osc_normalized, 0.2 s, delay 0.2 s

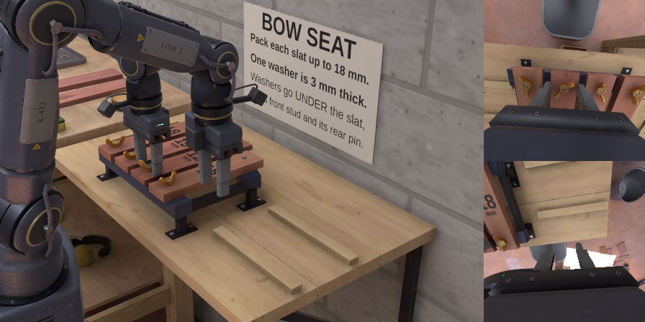R 387 -251 172, 0 0 -100, 0 -100 0, 45. L 383 -3 107, 0 0 -100, -4 100 0, 53. Base. Camera -152 -1135 735, 50 74 -45, 83 -56 -1

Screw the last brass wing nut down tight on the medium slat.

[0.000, 0.000, 0.000, 0.000, 0.000, 0.000, 0.19, -0.005, -0.003, -0.003, 0.000, 0.000, 0.710, 0.03, 0.000, 0.000, 0.000]
